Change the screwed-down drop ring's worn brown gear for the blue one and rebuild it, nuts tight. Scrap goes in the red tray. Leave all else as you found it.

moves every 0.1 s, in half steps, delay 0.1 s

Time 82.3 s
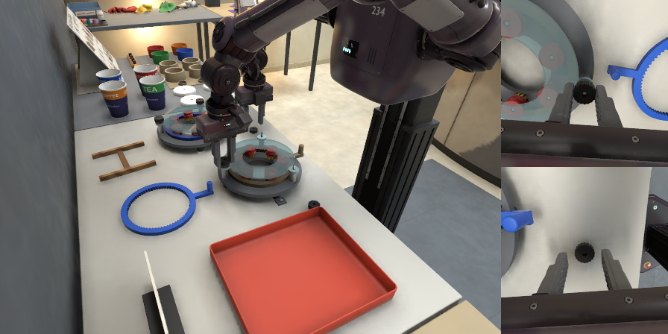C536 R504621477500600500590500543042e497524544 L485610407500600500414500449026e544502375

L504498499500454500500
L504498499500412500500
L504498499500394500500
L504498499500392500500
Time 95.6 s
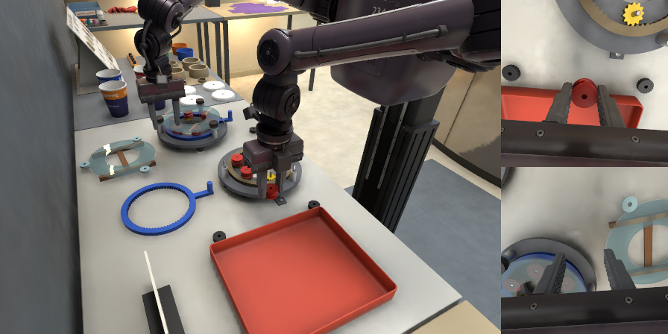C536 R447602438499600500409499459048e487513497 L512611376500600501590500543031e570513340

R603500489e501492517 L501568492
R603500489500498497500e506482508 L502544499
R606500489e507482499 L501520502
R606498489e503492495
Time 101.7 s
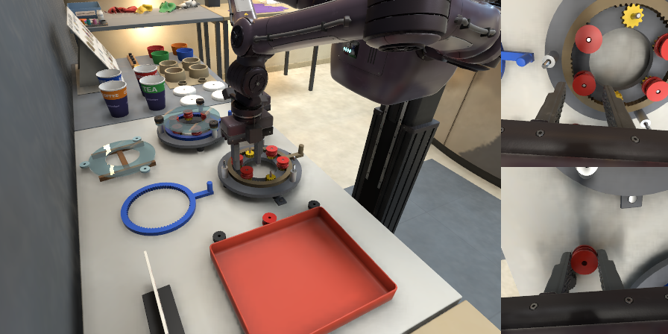C536 R502624465500600500409500457031e490520528 L499611405500600500590500543046e549515357

R502512499e496514495 L503514497
R503524500501498502500e493530498 L503530497
R503516500 L503534500
R502504499 L501526502
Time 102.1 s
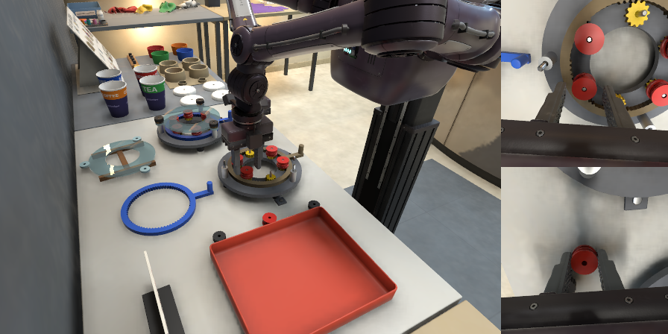C536 R502627465500600500410500457031e489523528 L499615405500600500590500543046e549517357

L503514500
R503498500
hold
R503498500500500500515 L503498500500502500470
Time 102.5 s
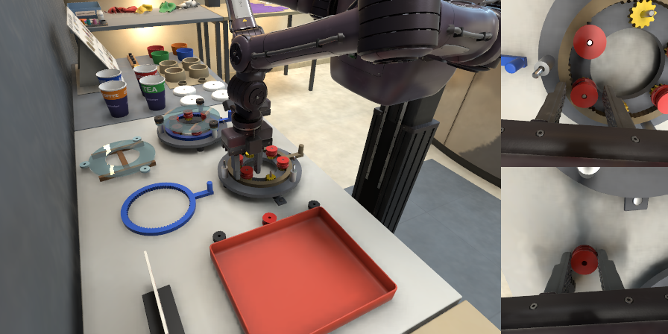C536 R502628464500600500410500457031e489524528 L499618405500600500590500543046e548519358

hold
hold
hold
hold
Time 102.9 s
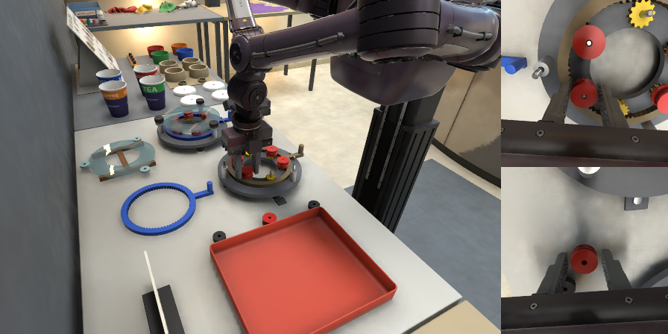C536 R502628465500600500410500457046e489524528 L499618405500600500591500542031e548519358

hold
R502494499 L503494497
R502474499 L503470497
R503452500 L503446495
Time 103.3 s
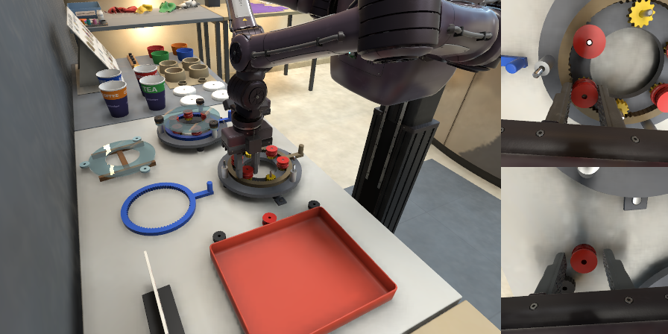C536 R502626465500600500410500457046e489523528 L499617405500600500591500542031e548519358

R505430496 L504440471e521466488
R508420488 L502450443e530468477
R514424470 L501470421
R521438451e497452453 L499490409
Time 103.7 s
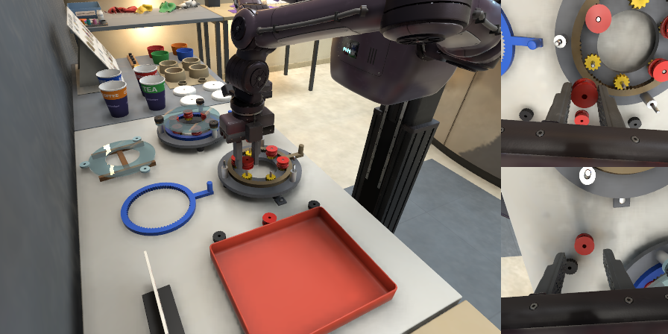C536 R502611463500600500410500457046e491517531 L499605397500600500591500542031e553512354

R528464434e492450423 L500500406
R533488425e488468408 L499504409
R535498421e489488402 L500520416
R537500419e493498404 L500540429
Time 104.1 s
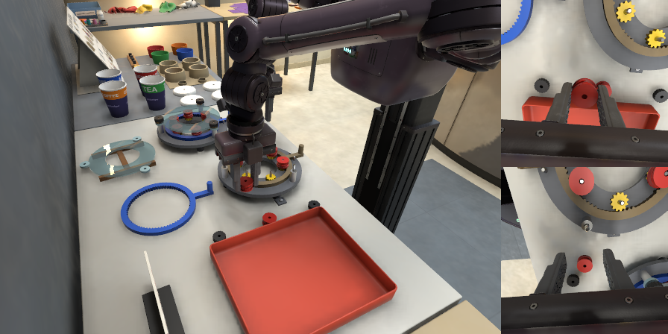C536 R508605448500600501410500457046e490508516 L498606376500600501591500542031e561511347

R537508422e498504405 L501564455
R533516430 L502576477
R521522454 L502564493
R510526478 L501542502
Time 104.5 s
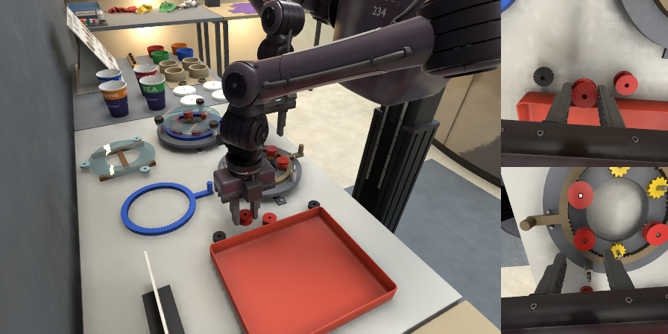C536 R516607431500600501410500457046e489508495 L498620367501600500591499542031e562518344

R505518496 L501518504
hold
hold
hold
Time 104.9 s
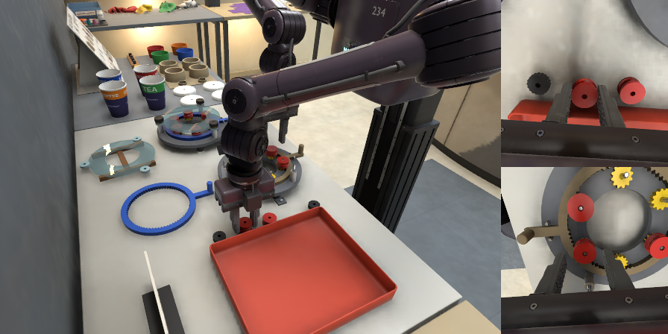C536 R516610430500600500410500457046e489511490 L498624367500600500591500542031e561521344

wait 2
R500498503 L501498504
R500500506
L501498504
hold
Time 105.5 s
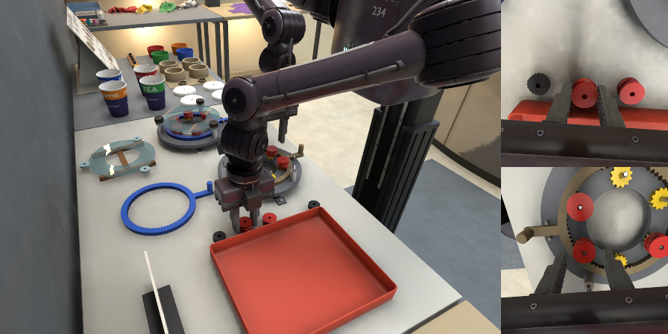C536 R516610430500600500410500457046e489511491 L498624367500600500591500542031e561521344

R501498502
hold
R501506502 L501506502
R501522502 L501518502500498500500
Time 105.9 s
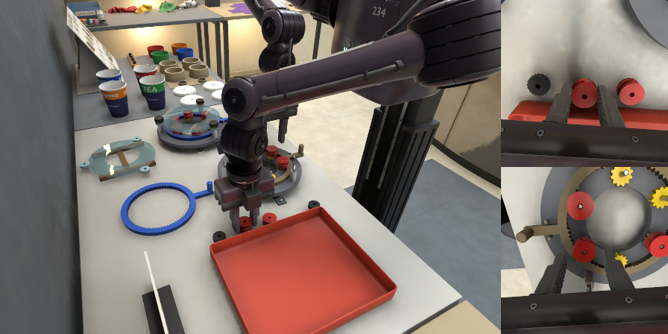C536 R516611430500600500410500457046e489511491 L498624367500600500591500542031e561521344

R501532502500502500500 L504520502
R501530502 L503510500
R503520500
hold
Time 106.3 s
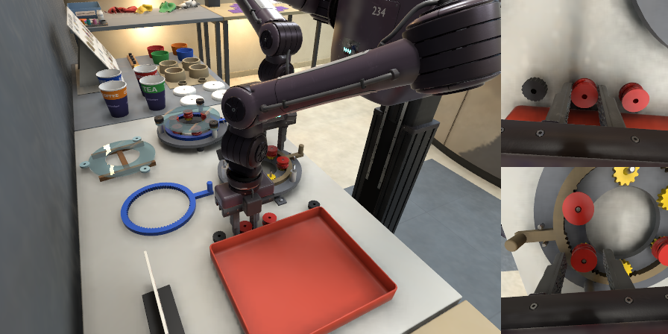C536 R516617430500600500409500457046e488514489 L498628367500600500590500543031e560523344

hold
R501500502500500500470 L501498502500500500515
hold
hold
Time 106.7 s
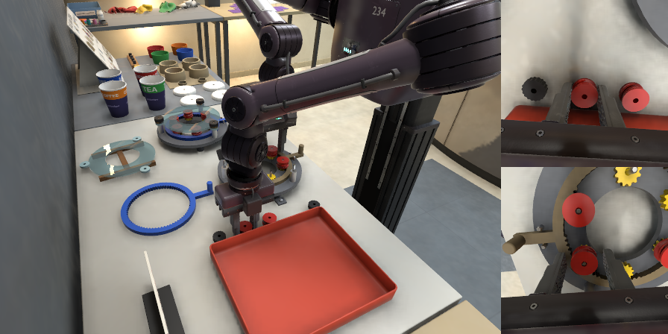C536 R516618430500600500410500457046e488515489 L498628367500600500590500543031e560523344

hold
hold
hold
R503494503 L503494503
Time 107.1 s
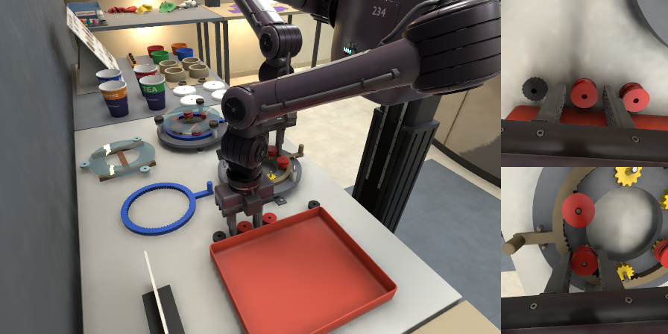C536 R516618430500600500410500457031e488515489 L498628367500600500590500543046e560523344

R503470503 L503474503
R500442506e507464520 L501450502
R496430529e507456546 L504424507e510458502
R492434556 L509412516
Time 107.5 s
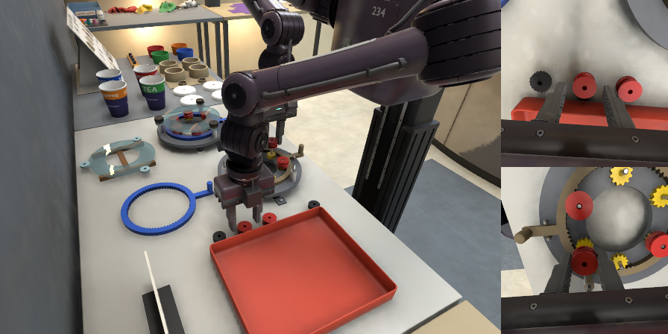C536 R516609431500600500410500457031e489511491 L498620367500600500590500543046e561521344

R487460581 L519420539
R482490596500500500500 L530442561
R482524591 L536470577
R486550577e501530567 L541490586
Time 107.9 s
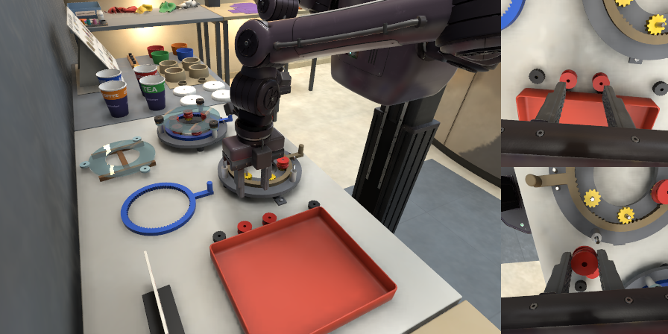C536 R512603449500600499410500457031e490507511 L503605377500600500590500543046e565512344

R492576549e492538528 L545500588e483496517
R498588520e485548494 L546500586500500500500e477492522
R501572504e486540483 L545500588e475478529
R501544502 L545502588e470480536
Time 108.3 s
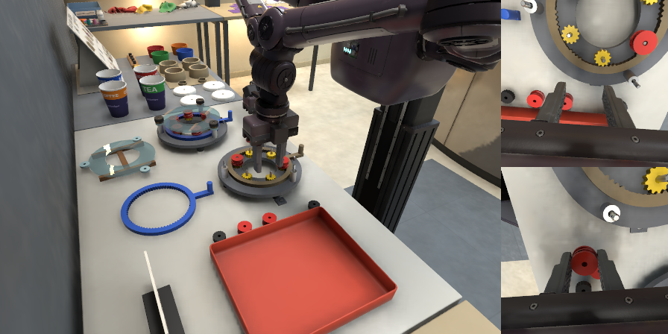C536 R510620458500600500410500457031e488516519 L513605397500600500590500543046e562510347

R501518502 L546506586e464496538
L543516582
L529524554
R502498499 L514526522
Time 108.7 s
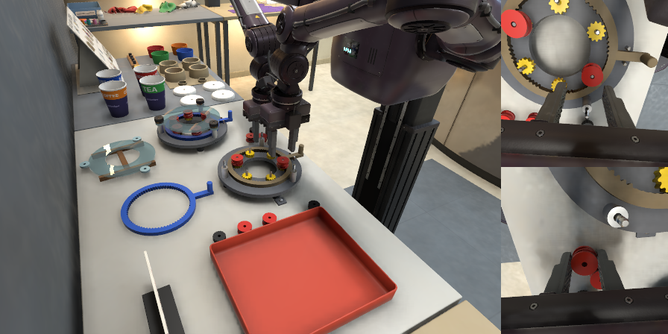C536 R510624458500600500410500457031e487519518 L522607415500600499590500543046e554509355

L505518506
hold
hold
hold
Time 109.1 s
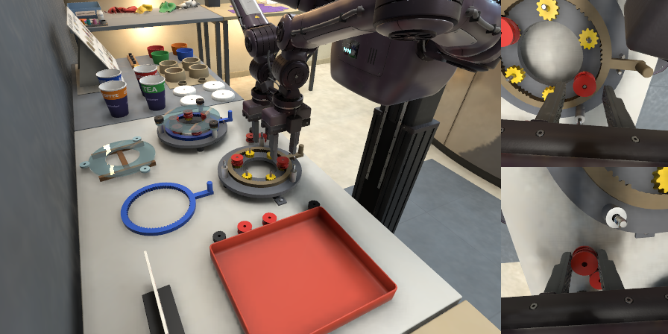C536 R510624458500600500410500457031e487519518 L522611417500600500590500543046e552511357

hold
hold
R503498497 L503498497
hold
hold
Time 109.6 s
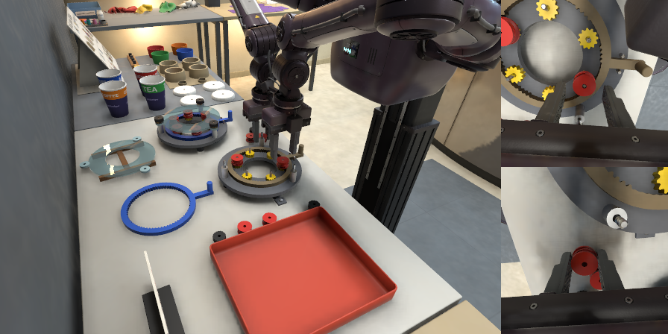C536 R510624458500600500410500457031e487519517 L522610417500600500590500543046e552511356

hold
R503512500 L502516499
R503524500 L502530499
R502518499 L502532499
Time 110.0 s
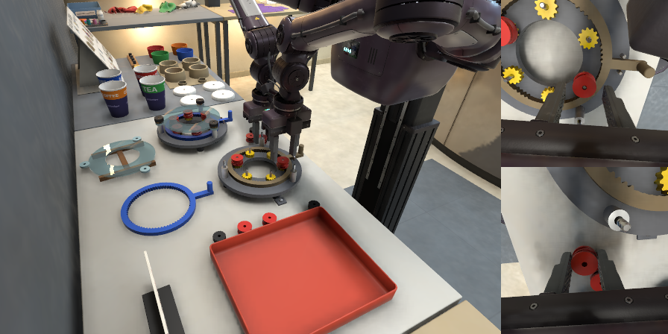C536 R511626458500600500410500457031e487520517 L522613417500600500590500543046e552512356

L502528499
L503516500
R504498502
hold
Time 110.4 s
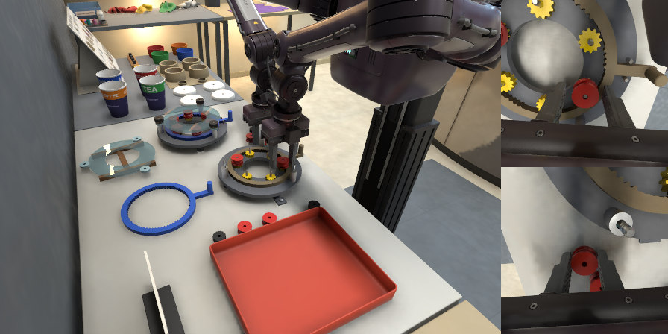C536 R510628458500600500410500457031e486521516 L522618416500600500590500543046e550515357

R503500500500500500515 L503498500500500500470
hold
hold
hold
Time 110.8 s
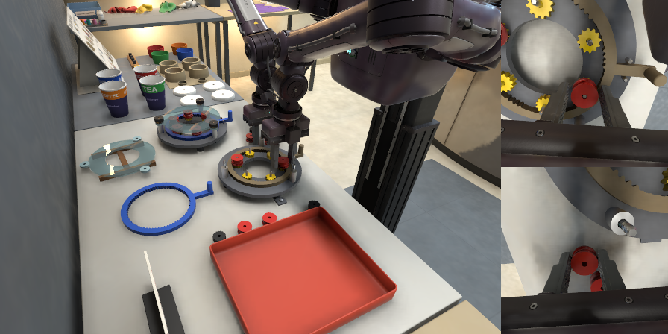C536 R511628458500600500410500457041e486521516 L522618416500600500590500543032e550515357

hold
hold
R502494499 L503494500
R502474499 L503470500
R502450499 L503444495e519464495
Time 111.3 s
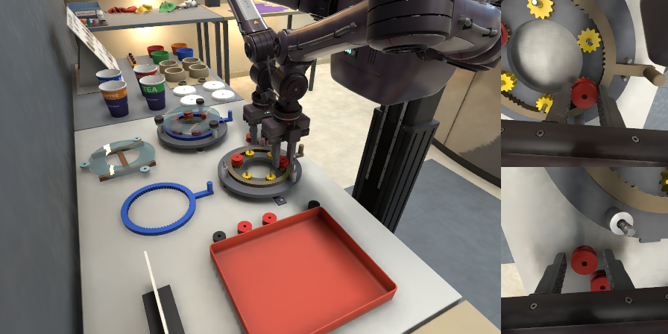C536 R511627458500600500410500457046e486521516 L522617416500600500590500543031e550515357

R502426496 L505432475
R498414488 L507434452
R486422465e511454488 L508458428
R475442440 L509486409
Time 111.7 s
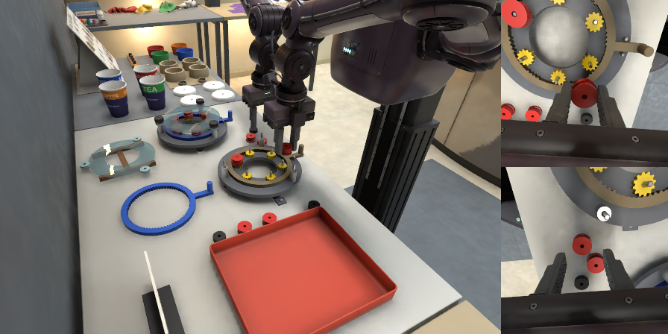C536 R510610456500600499410500457046e489513520 L523603409500600500590500543031e558507352

R467468421 L507500400
R463490413 L510506403
R462498414 L509526417e547514466
R463500416 L508552435e526524478
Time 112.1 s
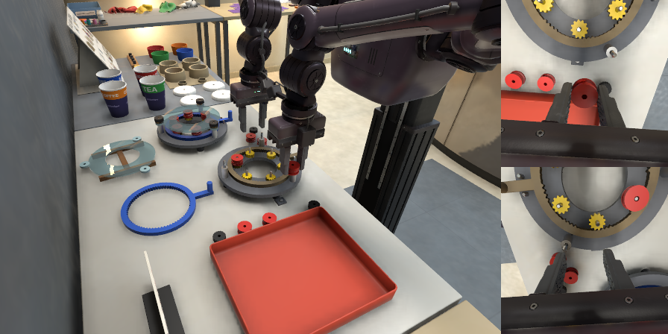C536 R502605438500600500410500457046e489508508 L525604388500600501590500543031e573508340

R463508416 L505574462e500536487
R466516422 L503584485e482544494
R476524450 L500568497e479534500
R489528481 L501544502
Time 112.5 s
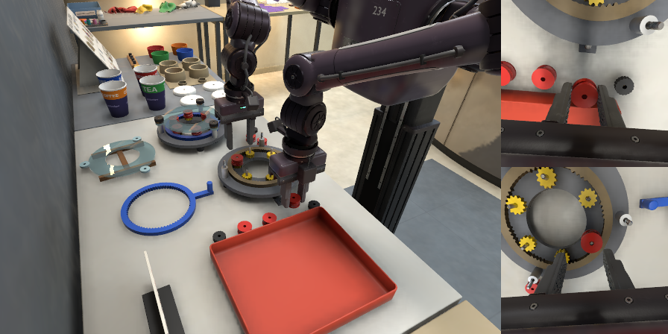C536 R494607420500600500410501457046e489510490 L525620380501600500590499543031e574515337

R497516497 L501516504
L504502505
hold
hold
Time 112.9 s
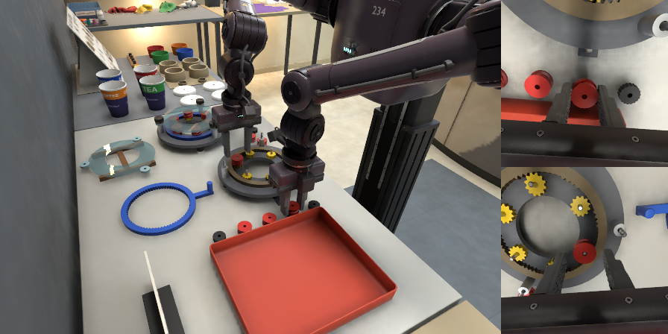C536 R493610418500600500410500457046e489512487 L525624380500600500590500543031e573518337

hold
hold
R501498504 L501498504
R500498506
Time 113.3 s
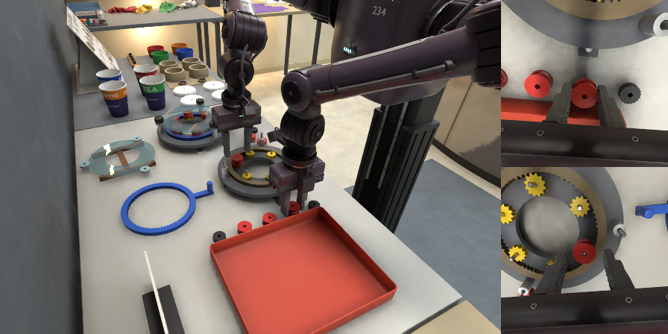C536 R493610418500600500410500457046e489512487 L525624380500600500590500543031e573518337

L501498504
hold
R503500503
hold
R501508502 L501506502
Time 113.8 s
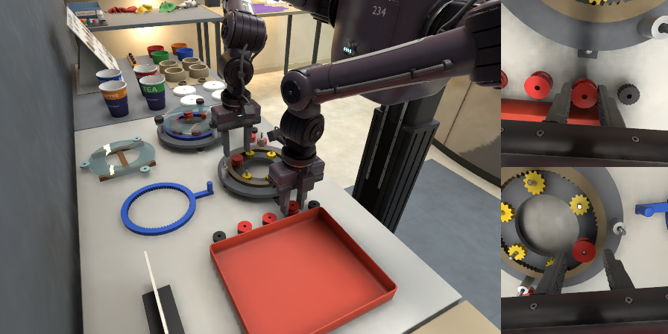C536 R492610419500600500410500457046e489512487 L525624380500600500590500543031e572518337

R501522502 L501518502
R503530503 L501520502
R503530503 L501510502
R501522502500500500470 L501500502500500500515
